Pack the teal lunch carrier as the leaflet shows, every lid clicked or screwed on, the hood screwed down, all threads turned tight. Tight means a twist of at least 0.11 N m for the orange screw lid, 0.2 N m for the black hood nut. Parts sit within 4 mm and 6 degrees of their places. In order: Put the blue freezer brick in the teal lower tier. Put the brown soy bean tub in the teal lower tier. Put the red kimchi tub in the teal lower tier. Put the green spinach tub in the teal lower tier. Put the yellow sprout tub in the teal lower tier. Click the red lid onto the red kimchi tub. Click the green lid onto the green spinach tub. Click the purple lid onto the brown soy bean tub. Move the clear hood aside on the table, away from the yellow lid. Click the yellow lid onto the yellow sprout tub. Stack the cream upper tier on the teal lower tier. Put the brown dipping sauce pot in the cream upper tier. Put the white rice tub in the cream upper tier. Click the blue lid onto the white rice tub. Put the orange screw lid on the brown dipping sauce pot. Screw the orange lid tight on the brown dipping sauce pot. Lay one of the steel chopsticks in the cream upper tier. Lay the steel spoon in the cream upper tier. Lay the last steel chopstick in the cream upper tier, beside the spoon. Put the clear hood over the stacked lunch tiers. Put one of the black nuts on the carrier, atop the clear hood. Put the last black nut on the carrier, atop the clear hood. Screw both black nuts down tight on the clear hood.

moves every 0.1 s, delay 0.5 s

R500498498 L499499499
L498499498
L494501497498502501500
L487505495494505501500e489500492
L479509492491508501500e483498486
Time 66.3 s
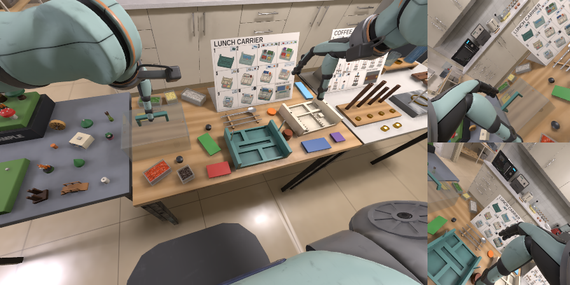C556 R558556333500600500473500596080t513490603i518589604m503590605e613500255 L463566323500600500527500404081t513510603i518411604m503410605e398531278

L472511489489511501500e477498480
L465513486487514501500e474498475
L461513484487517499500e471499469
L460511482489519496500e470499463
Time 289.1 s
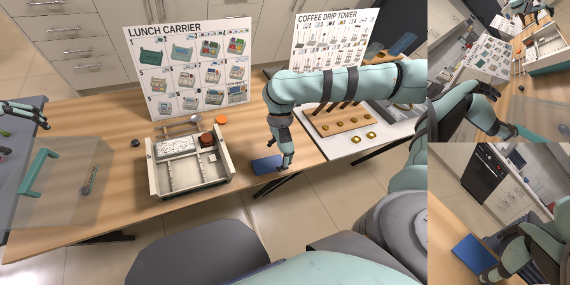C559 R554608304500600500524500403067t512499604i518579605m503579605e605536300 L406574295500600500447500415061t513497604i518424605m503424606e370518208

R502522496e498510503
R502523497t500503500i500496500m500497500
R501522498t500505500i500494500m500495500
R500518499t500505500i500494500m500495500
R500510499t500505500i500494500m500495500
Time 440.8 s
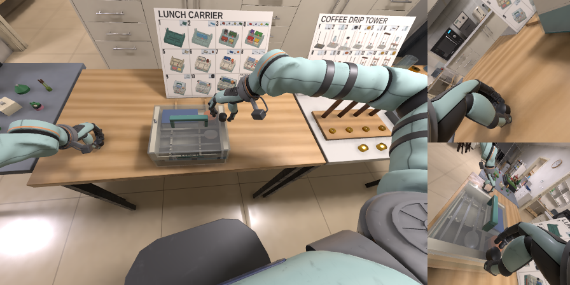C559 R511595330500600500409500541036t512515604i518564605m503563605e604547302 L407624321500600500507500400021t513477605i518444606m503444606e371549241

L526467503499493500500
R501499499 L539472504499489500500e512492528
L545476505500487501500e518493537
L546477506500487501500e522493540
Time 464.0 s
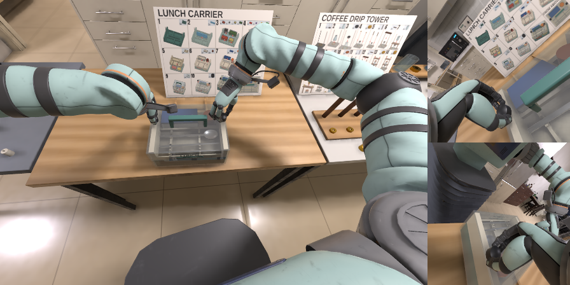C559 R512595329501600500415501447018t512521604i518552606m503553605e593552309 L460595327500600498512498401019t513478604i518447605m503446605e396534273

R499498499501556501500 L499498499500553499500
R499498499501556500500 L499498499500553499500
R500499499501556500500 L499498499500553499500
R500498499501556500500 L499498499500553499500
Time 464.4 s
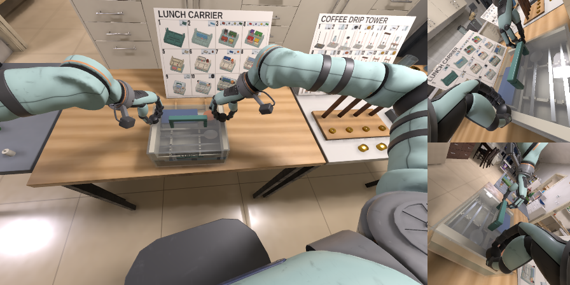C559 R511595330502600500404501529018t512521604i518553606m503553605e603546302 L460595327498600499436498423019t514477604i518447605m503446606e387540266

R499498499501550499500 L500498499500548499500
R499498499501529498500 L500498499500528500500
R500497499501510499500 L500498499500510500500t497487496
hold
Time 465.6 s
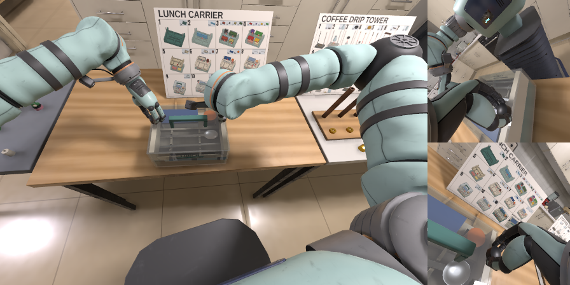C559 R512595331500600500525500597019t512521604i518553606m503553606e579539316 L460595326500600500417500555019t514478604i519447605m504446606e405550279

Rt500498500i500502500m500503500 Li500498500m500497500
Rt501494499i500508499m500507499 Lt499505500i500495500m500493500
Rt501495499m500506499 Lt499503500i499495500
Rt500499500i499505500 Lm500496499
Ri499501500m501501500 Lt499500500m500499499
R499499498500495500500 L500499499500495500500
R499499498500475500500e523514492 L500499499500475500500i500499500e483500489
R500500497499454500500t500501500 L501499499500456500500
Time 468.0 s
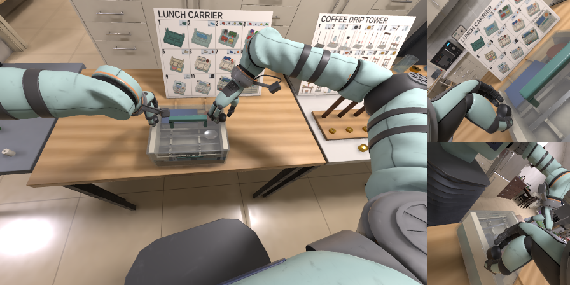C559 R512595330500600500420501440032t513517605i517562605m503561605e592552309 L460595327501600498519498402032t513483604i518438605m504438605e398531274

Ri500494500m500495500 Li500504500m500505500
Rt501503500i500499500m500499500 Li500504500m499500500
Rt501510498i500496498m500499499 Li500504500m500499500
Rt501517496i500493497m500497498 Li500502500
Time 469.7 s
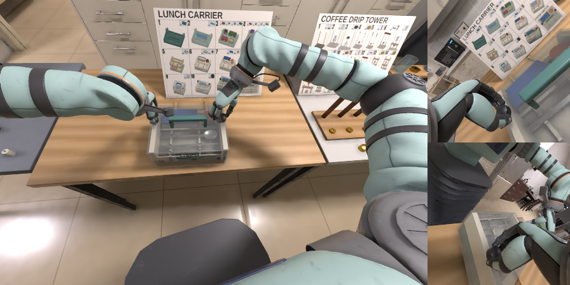C559 R512596330501600500411501454018t512522604i518552605m503554605e593552309 L460595327500600499504499400019t513478604i518447605m503446605e397532274

R499498500501555500500 L498498499501552498500
R500498500501555500500 L498498499500553499500
R500498500501556500500 L499498499500553499500
R500498500501556499500 L499498500500553499500
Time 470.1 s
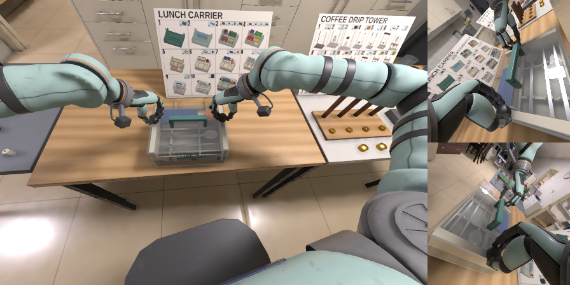C559 R511596330501600499407501535018t512523604i518553606m503554605e603545302 L460595327498600499431498428019t514478604i517447605m503446605e387537266

R500498500501553498500e449480524 L499498500500550500500t497487496
R500497500501534498500 L500497500500533500500
R501497499501512498500
Rt504516495i499489496m501494498
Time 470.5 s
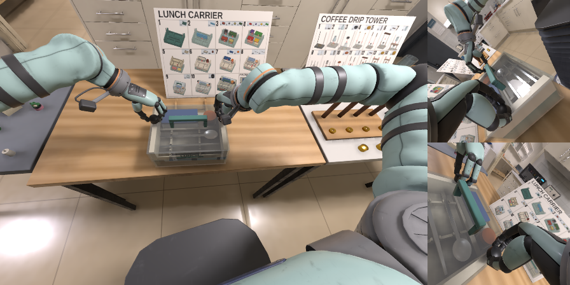C559 R511596330499600499464501593018t512523604i518553606m503555605e597545307 L460595326499600500400499499019t515477604i517446605m503446605e391547270

hold
L501498498500500500500
R500497499500500500500
L500498499
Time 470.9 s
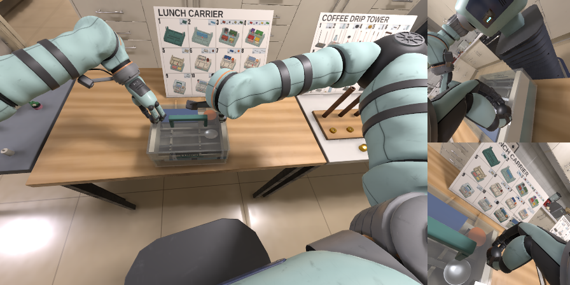C559 R512595330499600500524500597018t511523604i518553606m503554605e580538315 L460595326501600500416501555019t514477604i517446605m503446605e404549279

hold
Rt501515496i499490496 Lt498488497i500509497m501506498
Rt500507498i499495498m500498499 Lt499495499i500504499m500503499
Rt500499500i500501500m500501500 Lt500501500i500499500m499500500
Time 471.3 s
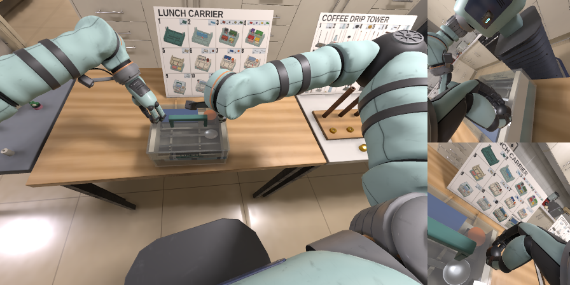C559 R512595330500600500525500597018t513523604i518553605m503554605e579538315 L460595326501600500417501555019t514478604i517447605m503446605e404549279

Lm500499500
Rt500499500i500502500m500502500 Lt500501500i500498500m500498500
Rt500498500i500502500m500502500 Lt500502500i500498500m500498500
Rt500497500i500504500m500504500 Lt500504500i500496500m500496500
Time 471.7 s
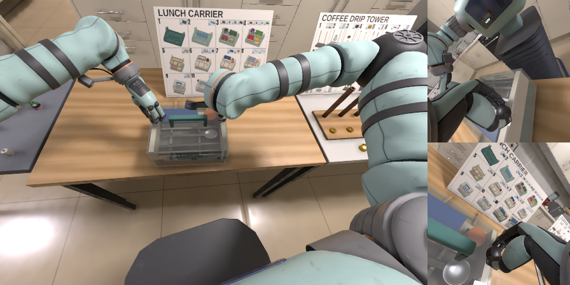C559 R512595330500600500525500597018t513523604i518553605m503554605e579538315 L459595326501600500416501555019t513478604i518447605m503446605e404549279

Rt500495500i500506500m500505500 Lt499505500i500494500m500495500
Rt500497500 Lt499502500
Rt500499500
L500498499500499500500
R500499498500484500500 L501498499500484501500
R500500497500461500500 L501499499500462501500
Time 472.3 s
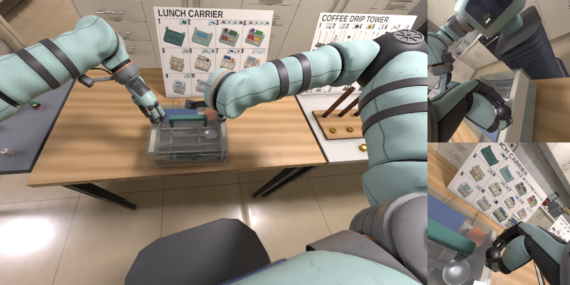C559 R512595330500600500525500597025t513519605i518557605m503558605e579538315 L459595326501600500416501555026t514481604i518443605m503443606e405549279

R501499497500448500500 L500498498500450500500
R501498497500444501500 L500498498501447500500
R501498498500443501500 L500498499501447500500e475482479
R501499499500444501500 L500498500501447499500
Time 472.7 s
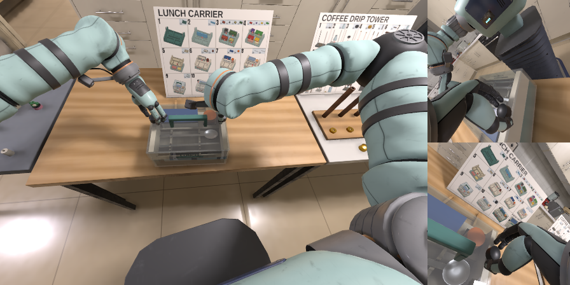C559 R512595330500600500525500597032t513517605i518562605m503561605e579538315 L460595326500600499416501554032t513483604i518438605m503439606e404549279

R500499500500445501500 L500499500501448499500
R500498500500446502500 L500499500500450499500
R501498500500447502500 L500498499500450499500
R501498500500446501500 L500497500501448500500
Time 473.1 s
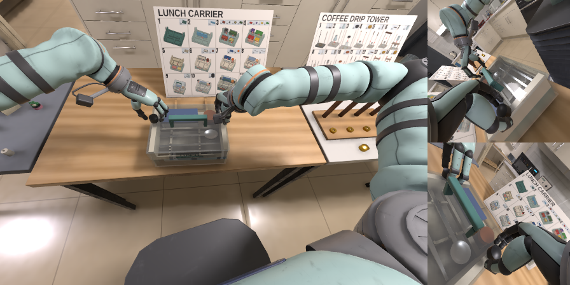C559 R512595329501600499457501590032t513517605i518562605m503562605e596545307 L460595326499600499401499490032t513483604i518438605m503439606e391548270

R500498499499444501500 L500497501501446501500
R500498498499444501500 L500498501501447501500
R500498498499444500500 L499498500501447501500
R500498498500444499500t500502500i499499500m500499500 L499498499501447501500i500501500m501501500
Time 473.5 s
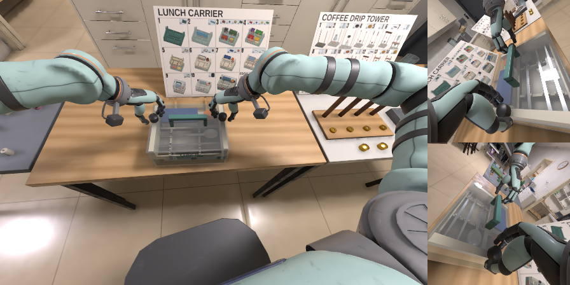C559 R512595329502600500404502528032t513517605i518562605m503562605e603545302 L460595326500600498437498422032t513483604i518438605m503439606e387536266

R499498499500459500500t500506500i499495500m500495500 L499497499501461502500t500495501i500505500m501506500
R499498499500482500500 L500497499501482502500
R499498498500495499500t500505500i500494500m500495500 L500497498i500505500m500506499
Rt500500499i500494500m500495500 Lt500494500i500505500m500506500
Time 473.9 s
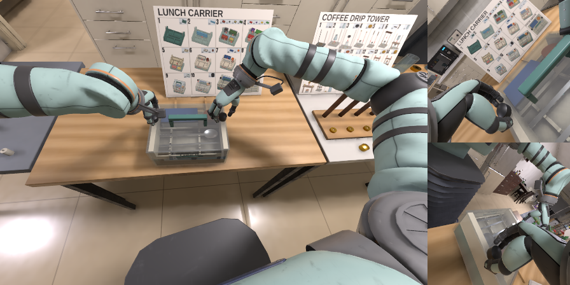C559 R512595329500600500415500447032t513517605i518562605m503562605e594551308 L460595327501600498512498401032t513483604i518438605m503439606e396531273

Rt500499500i500494500m500495500 Lt500500499i500505500m500501500
Ri500494500m500494500 Lt500497499i500501499m500501499
Rt500507499i500497499m500499499 Lt500490497i500504498m500502498
Rt501514496i500494497m500498498 Lt501484496i500508497m500505498
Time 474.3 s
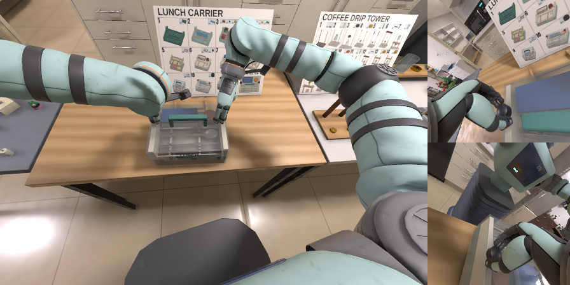C560 R512595329499600500458500409025t513521605i517558605m503558605e582552314 L460595327501600500562499422025t513480605i518442605m504443606e410524279

Rt502520494i500491496m500496497 Lt501482495i499510497m500506498
Rt501518495
R499498498500515500500i499490497m501494498 L499498499500514500500
R499498497500538500500e527499488 L500498499499536500500
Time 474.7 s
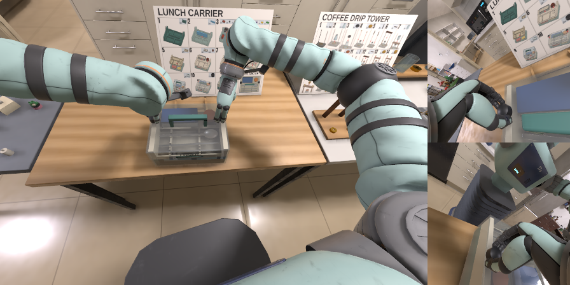C559 R512595329500600500459500409021t513519605i518553606m503553606e581551314 L460594327500600500563500422022t513479605i518445605m504445605e410524280

R499498498501551500500 L500498498500549499500e459523479
R498498499501554500500 L500498497501552499500
R499498499500555501500 L500498498501553499500
R499498500500556501500 L499498498500554499500
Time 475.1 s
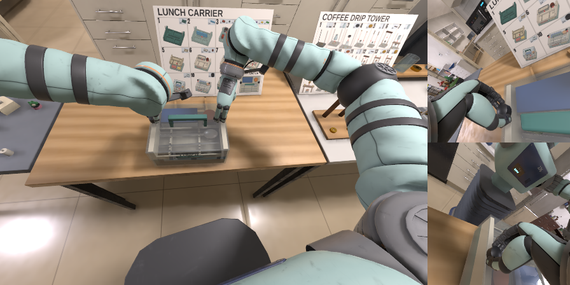C560 R512595329500600500455500410018t513522604i518553605m503554605e581551314 L460595327500600500560500420019t513477604i517446605m503446605e410524279

R499498500501555501500 L499498498500553499500
R500498500501553501500 L499498498500551499500
R500499500500553500500 L499498499501551499500
R500498500500554500500 L500498499500552498500
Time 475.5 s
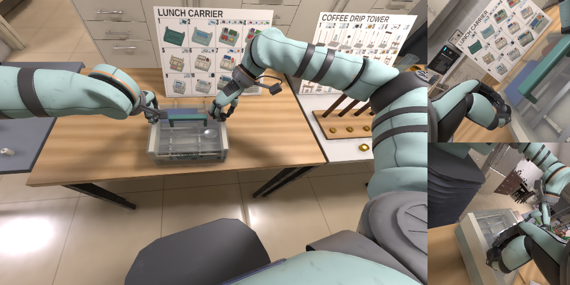C559 R512595329501600500406501466018t513522604i518552605m504554605e595550308 L460595327499600499493499400019t513477604i517445605m503445605e395532272

R501498500501555500500 L500498498500553498500
R501499500501556500500 L500498498500553499500
R501498500501556499500 L500498498500553499500t500486496i500511497m501507497
R502498500501555498500 L500497498500553499500
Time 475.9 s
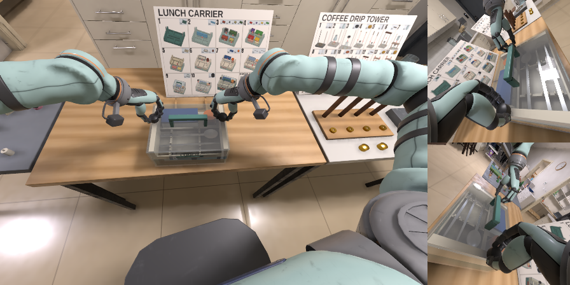C559 R512595329501600499412501547018t513523604i518553605m504555606e604543302 L460595326498600499424498435019t513476604i517445605m503445605e387537266

R502498500501542498500 L501497498500541500500
R501497499501520498500 L501497498500519501500
R502497498501506499500 L501497498500505501500
Rt500514496i499491497
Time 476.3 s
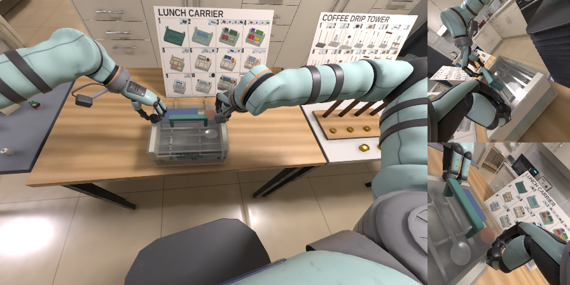C559 R512595330499600499476501597018t513523604i518553605m504555606e595543308 L460595326500600500401500510019t513476604i517445605m503445605e393547271

Rt500515495i499489496
R501498498500500500500
hold
R501498498
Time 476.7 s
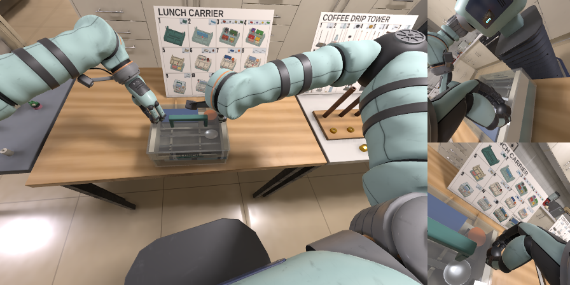C560 R512595330500600500525500597018t514523604i518553605m504554605e580537315 L460595326501600499416501555019t512477604i518446605m504445605e405549278

hold
Rt500509498i500494498m500496498 Lt501491498i500506499m500504499
Rt500502500i500499500m500499500 Lt500498500i500501500m500501500
Rt500499500i500501500m500501500 Lt500501500i500499500m500499500
Rt500499500i500501500m500502500 Lt500501500i500498500m500498500
Rt500498500i500502500m500502500 Lt500501500i500498500m500498500
Rt500498500i499502500m500502500 Lt500502500i500497500m500497500
Rt499495500i499507500m500505500 Lt500505500i500496500m500496500
Rt499497500i499507500 Lt501504500i500496500
Ri500505500
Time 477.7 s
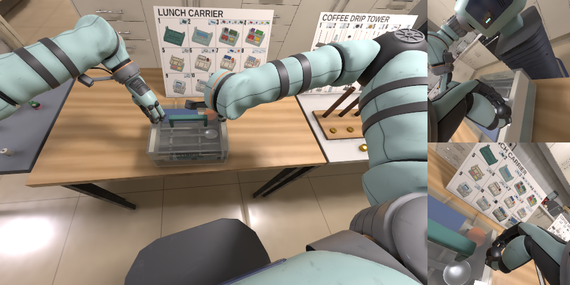C559 R512595330499600500526500597021t514521604i518555606m504556606e579537315 L460595326500600499416500555022t512479605i518444605m504444606e405549279

Ri500501500
Lt500500499
hold
R500498499500491500500 L500499498500492500500
R499499498499469500500 L501499498500471500500
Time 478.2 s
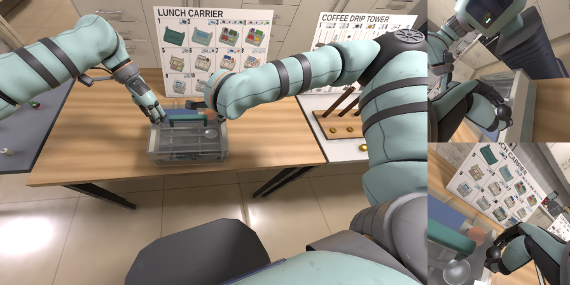C559 R512595330500600500526500597031t514517604i518561606m504560606e579537315 L459595326500600499416500555030t512483605i518440605m503440606e405549279

R500499497499452500500 L500499499500454501500
R501498497501446500500 L500498499501448500500
R501498498501444501500 L500498499501447500500
R500498498500444501500 L500498499500447500500e480476482
R500498499500444501500 L500498500501448499500
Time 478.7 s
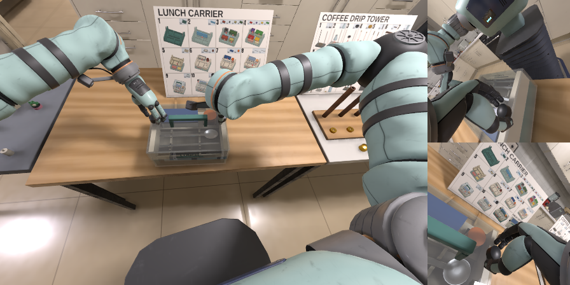C559 R512595330500600500520500598032t513517604i518562606m504562606e580538315 L460595326500600499414501551032t513483604i518439605m503439606e404549278

R501499500500446501500 L500498500501449499500
R501498500500447502500 L501498499500449500500
R501498500499446501500 L500498500501448500500
R500498499499445501500 L500498501501447500500
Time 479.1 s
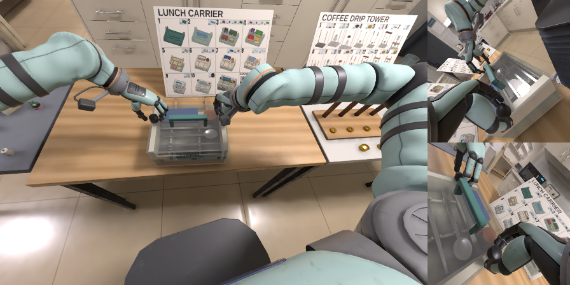C559 R512595329501600499446501584032t513517604i518562606m504562606e599545306 L460595326499600499402499478032t513483604i518439605m504439606e390546269

R499498499499444501500 L500498501501447501500
R499498499499444500500 L500497500501447501500
R500497498499444500500 L499497500501447501500
R500497498500451500500t499504500i500495500m500495500 L499497499501454502500t500497501i500504500m500505500
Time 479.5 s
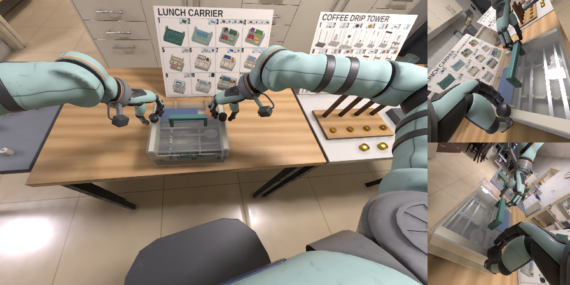C559 R512595329502600501401501516032t513517604i518562606m504562606e603545302 L460595326500600498446498416032t513483604i518439605m504439606e388534266

R499498499500472500500t499505500i500494500m500494500 L499497499501474502500t500496501i500506500m500506500
Rt500505500i500493500m500494500 Lt500496501m500506500
Rt500505500i500493500m500494500 L500498498500499501500t500494500i500506500m500506500
Rt500499500i500493500m500494500 Lt500494500i500506500m500506500
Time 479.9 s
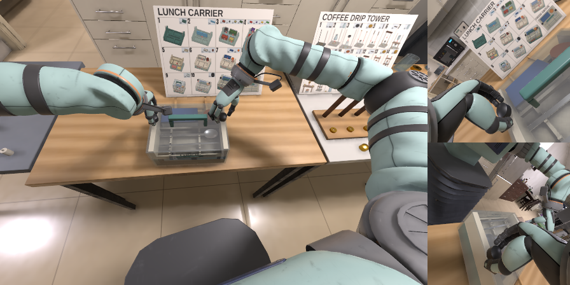C560 R512595329500600500422500437032t513517604i518562606m504562606e591551310 L460595326501600498524498403032t513483604i518439605m504439606e399529274

Rt500501499i500497499m500498499 L499498499t500497499i499502499m500502499
Rt501508498i500495498m500498498 Lt500491498i499506498m500503498
R500498499t501516496i500492497m500497498 Lt501484495i499509496m500505497
R500498499500507499500t501519495i499489496m500495498 L500499499500506500500t501482494i499511496m500506497
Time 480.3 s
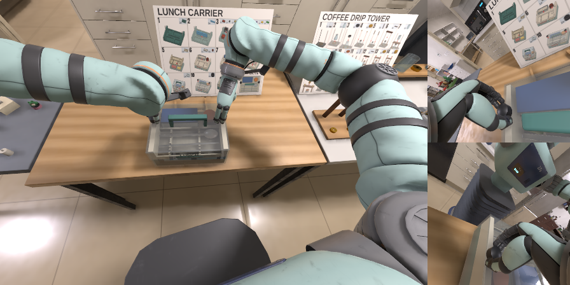C560 R512595329499600500458500409023t513520605i518556606m504556606e581551314 L460594327501600500562499422024t513480605i518444606m504444606e410523279

R499498498500528499500t501517495m500494498 L500499498500526500500t501482494i500511496m500507497
R499498498501547500500 L500498498500545499500i500511497
R499498498501554500500e538493481 L500498498500552499500t501483495e458523476
R499498499500555500500 L500498497501553499500
R499498500500555501500 L499498497501553499500
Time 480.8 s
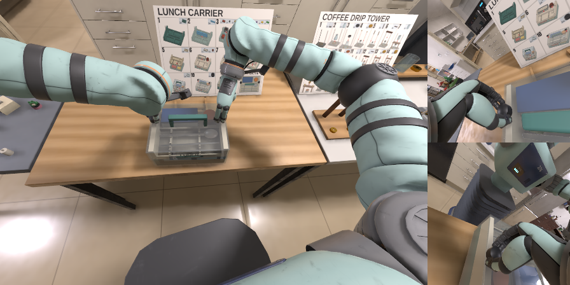C560 R512595329500600500458500409019t513521604i518553605m504554605e581551314 L460594327500600500562500422020t513478605i518446605m503446605e410523279

R500498500501555501500 L499499497500553499500
R500498499501554501500 L499498498500552499500
R500498499501553501500 L499498498501551499500
R500498499500554500500 L499498498500551499500
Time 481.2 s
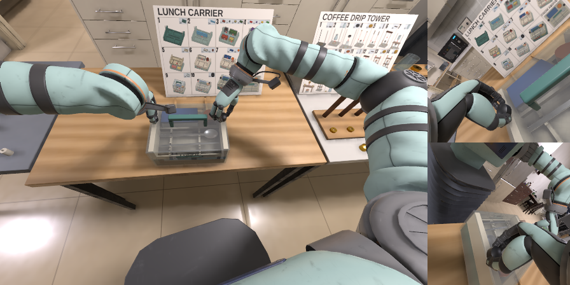C560 R512595329501600500414501449018t512522604i517553605m503554605e594550308 L460595327500600498510498401019t513477604i518446605m503446605e396531273

R500498499500556500500 L499498499500552499500
R500498500501556500500 L499498498500553498500t499485496i499513496m501509497
R501497500501556500500 L499498498500553499500
R501497499501556499500 L500498498500553500500
